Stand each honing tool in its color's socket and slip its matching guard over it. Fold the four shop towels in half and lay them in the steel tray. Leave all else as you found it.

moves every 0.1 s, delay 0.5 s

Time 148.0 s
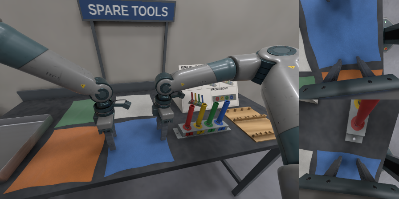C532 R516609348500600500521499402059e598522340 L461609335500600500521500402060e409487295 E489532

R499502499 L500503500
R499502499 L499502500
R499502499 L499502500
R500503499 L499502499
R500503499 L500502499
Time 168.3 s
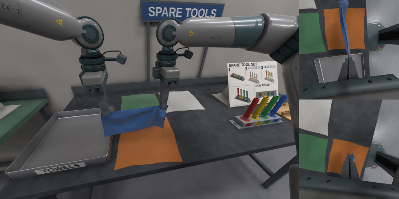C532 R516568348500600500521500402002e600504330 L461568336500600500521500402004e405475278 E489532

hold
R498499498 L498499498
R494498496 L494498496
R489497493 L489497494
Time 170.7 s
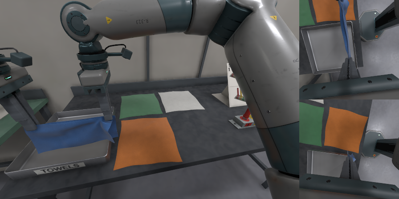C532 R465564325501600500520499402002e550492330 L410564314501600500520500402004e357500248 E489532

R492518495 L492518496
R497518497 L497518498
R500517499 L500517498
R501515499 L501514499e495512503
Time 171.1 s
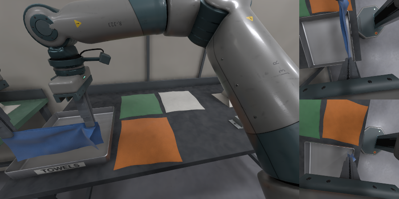C532 R453567320500600500519500402002e537492328 L397567309500600500519500402004e349509239 E489532

R501512499 L501512499e495514505
R501508499 L501508499
R501505499 L501505499
hold
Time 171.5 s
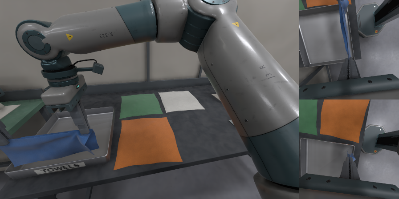C532 R449573318500600500519500402002e533495329 L393573307500600500519500402004e347514237 E489532

L502500499
hold
hold
hold
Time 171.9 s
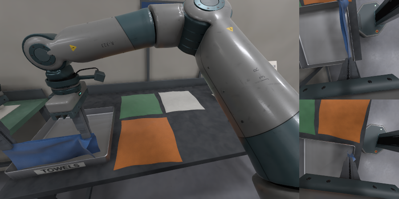C532 R448577318500600499519500402002e532497330 L393578307500600500519500402004e345518238 E489532

hold
hold
R502499499
hold
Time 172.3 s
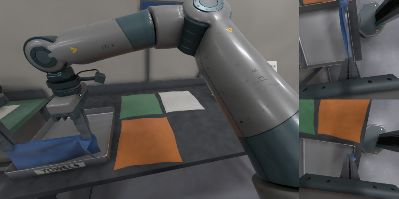C532 R448578318500600500519500402002e532497330 L393578307500600500519500402004e345518238 E489532

R502499500
R502499500
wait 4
R501501499 L502500500
R501503500499500499500 L502503500499500500500
R501507501498500499500 L501506502498500499500
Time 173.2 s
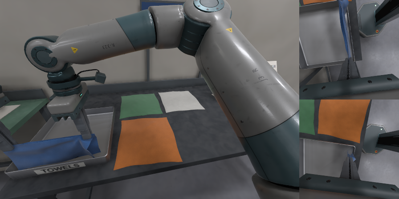C532 R449578318500600500519500402002e532497330 L393578307500600500519500402004e345518238 E489532

R501510503497500499500 L500509503497500499500
R500512506496500499500e497511507 L500511506496500499500
R500512508495500499500e497514508 L500512508495500499500
R499511511495500499500 L499511511495500499500
R499510512494500499500 L499509513494500499500
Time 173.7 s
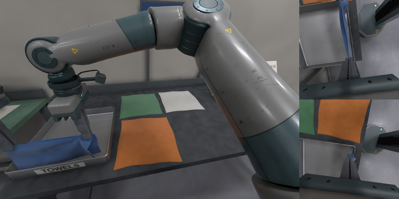C532 R449579318500600499519499402002e532498330 L393579307500600499519499402004e345518238 E489532

R498509513494500499500 L498509514494500499500
R498509514494500499500 L498509514494500499500
R499510514495500500500 L499510513495500499500
R499511514495500500500 L499510513496500500500
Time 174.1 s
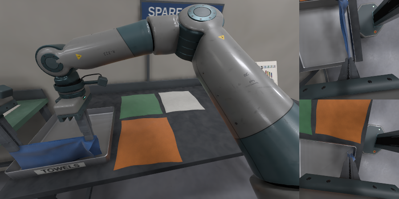C532 R448583320502600494519494402002e531501332 L393583309502600494519494402004e345519242 E489531

R499512513496500499500 L499511513496500500500
R499512513496500499500 L498512513496500500500
R498513512496500499500 L498513513496500499500
R498513512496500500500 L498513512496500499500
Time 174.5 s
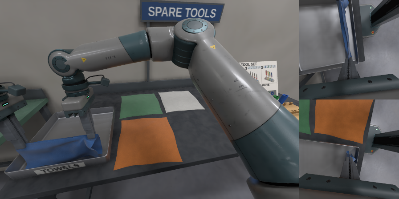C532 R447586325503599487519487403002e530507335 L392586314503599487519487403004e347518248 E489532

R499513512496500500500 L499512512496500499500
R499512513496500500500 L499512512496500500500
R499513513496500499500 L499512512496500500500
R499513513496500499500 L499513512496500500500e509502521
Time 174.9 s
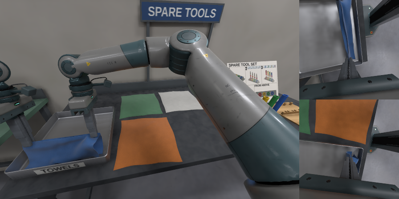C532 R446591330504598481519481404002e529514339 L391591319504598482519481404004e350519256 E489532

R499513512497500499500 L498512513497500499500
R499512512497500499500 L499512513497500499500
R499512512497500499500 L499512513497500499500
R499512512496500499500 L499512512496500500500
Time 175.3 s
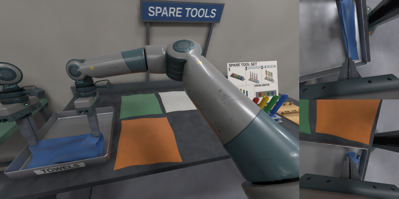C532 R446595334504597477519477405002e528519340 L390595323505597477518477404004e351519261 E489532

R498512512 L498512512496500500500
R499512512497500500500 L498511512497500500500
R499511512498500500500 L499511512498500500500
R499510511498500500500 L499510512498500500500
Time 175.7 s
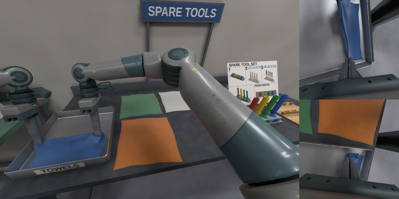C532 R445599338506596473518472406002e525524341 L389599328506596473518473406004e354520267 E489532

R499509511498500500500 L499509511498500500500
R499508510 L499507510
R500506507 L500506507499500500500
R500504505499500500500 L500503504
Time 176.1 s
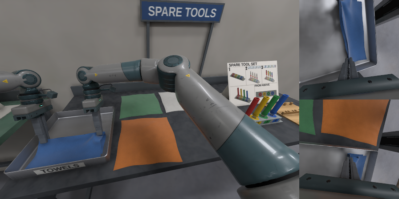C532 R444603342506595469518468407002e523530342 L388604332506595469518469407004e356522273 E489532

L501501502
L501500500
hold
L501499499499500500500
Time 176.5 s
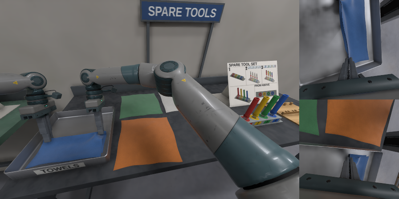C532 R443607346506594467518466408002e520534342 L388607336506594467518466408004e358524278 E489532

hold
hold
hold
R501499500500500500510 L501499500500500500510
R501499500500500500513 L501498501500500500512
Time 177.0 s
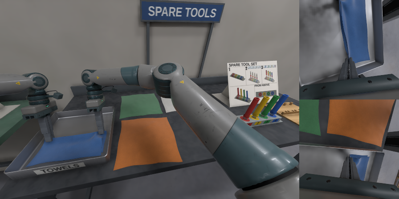C532 R443608347507594466518466408002e519536342 L388608337506594467518466408004e359525279 E489532

R501499502 L500498503
R500498503500500500510 L500497504500500500510
R500497505 L500497505
R500497506500500500505 L500497506500500500505
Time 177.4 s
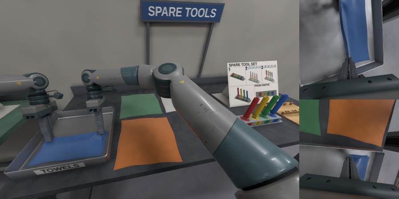C532 R443608347507594466518465408002e519536342 L388608337507594466518465408006e359525280 E489532

R500497508 L499497508
R500497509 L499497510
R499498511 L499497511
R499497511500500500504 L499497511501500500504
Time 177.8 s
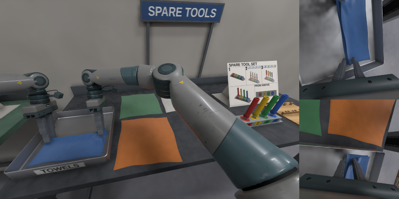C532 R443608348507594466518465408025e519536342 L387608338507594466518465408026e360525280 E489532

R499496512 L499496511
R499494511501500500500 L498494511
R499491511502500500500 L499491511501500501500
R499488510502500501505 L499487510502500501505
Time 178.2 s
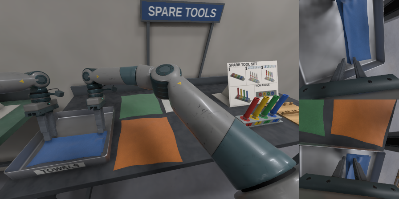C532 R442607351507594466518465408030e517536341 L387607340507594466518465408031e361525282 E489532

R500486509503500501500 L500485509
R500485507 L499484507502500501500
R500487505 L500487506502500501500
R500490504502500500500 L500490504
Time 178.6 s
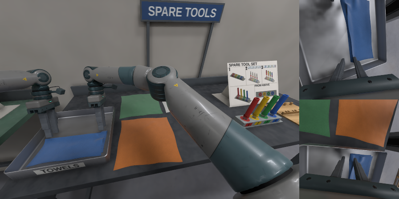C532 R442606355507594466518465408034e514538340 L386606344507594466517466408035e363526285 E489532

hold
hold
hold
hold
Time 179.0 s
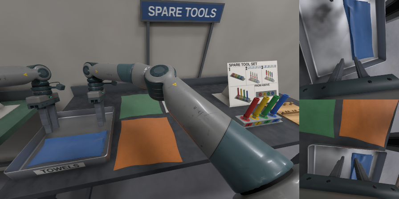C532 R441602358506595468518467407039e512536339 L386602348507595468518467407040e365524286 E489532

R502496499 L502496499
R503493498500500500505 L502493499500500500505
R504487497 L503487498
R506482496500500500505 L505481497501500500504e504490500
